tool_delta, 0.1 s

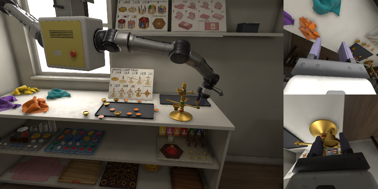R 409 419 1013, -26 96 2, -8 0 -100, 47. L -737 188 1406, 0 100 0, 95 0 31, 52. Base. Camera 570, 0 35 94, 100 -1 0

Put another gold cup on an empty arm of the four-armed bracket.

R502501506500500500494 L500500500
